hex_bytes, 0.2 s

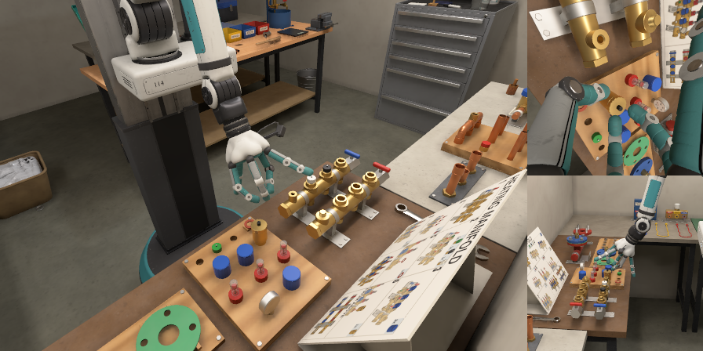R -21 474 549, 34 84 -42, -48 -23 -85, 33, tips 0 -24 147, 111 -36 131, 14 20 146, -14 20 147, -110 -36 132. Base. Camera 585, -3 61 79, 100 5 0

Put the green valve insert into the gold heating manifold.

7408F982379B7D8922CAD800800800800800800800800800800800800800800800800800800
